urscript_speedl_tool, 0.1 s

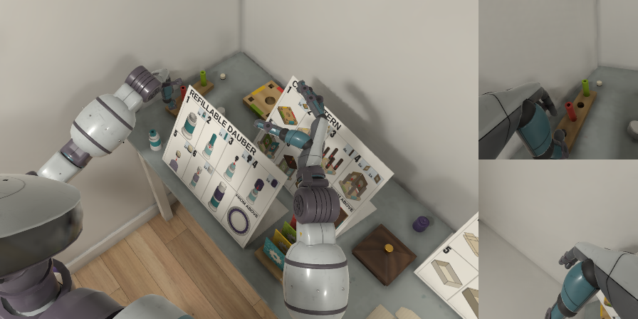R 104 772 636, -67 -7 74, 74 -17 66, 119, tips 21 -13 152, 30 130 154, 6 130 155. L -238 1121 963, 22 97 5, 21 0 -98, 19, tips 24 -31 134, 25 -85 135, 9 -54 93. Base. Camera 1191, 0 85 53, 100 0 0

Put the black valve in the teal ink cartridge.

speedl(in_tool([0.000, 0.000, 0.000, 0.00, 0.00, 0.00]), a=5) # right
rq_move(0) # right
set_thumb([0.000, 0.000, 0.000]) # right
set_index([0.000, 0.000, 0.000]) # right
set_middle([0.000, 0.000, 0.000]) # right
speedl(in_tool([-0.015, 0.001, 0.073, -0.02, -0.07, 0.04]), a=5) # left
rq_move(213) # left
set_thumb([0.000, -0.022, -0.008]) # left
set_index([0.000, 0.000, 0.000]) # left
set_middle([0.000, 0.000, 0.000]) # left
set_base([0.000, 0.000, 0.00])
